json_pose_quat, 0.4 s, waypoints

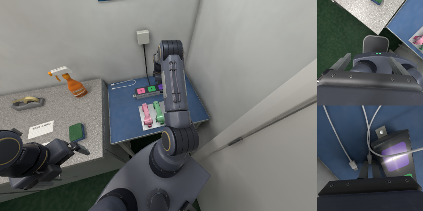R 485 -518 13, -4 4 -100, -64 77 6, 11. L 252 124 308, 0 0 -100, 2 -100 0, 110. Base. Head -45 58. Camera 21 -50 736, 38 -38 -85, -71 -71 0
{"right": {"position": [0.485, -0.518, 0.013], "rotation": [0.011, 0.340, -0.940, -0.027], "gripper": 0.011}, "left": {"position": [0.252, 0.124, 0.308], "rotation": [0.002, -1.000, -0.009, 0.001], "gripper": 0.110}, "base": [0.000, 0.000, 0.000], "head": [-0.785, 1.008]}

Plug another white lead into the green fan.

{"right": {"position": [0.491, -0.517, 0.015], "rotation": [0.013, 0.409, -0.912, -0.027], "gripper": 0.000}, "head": [-0.783, 1.006]}
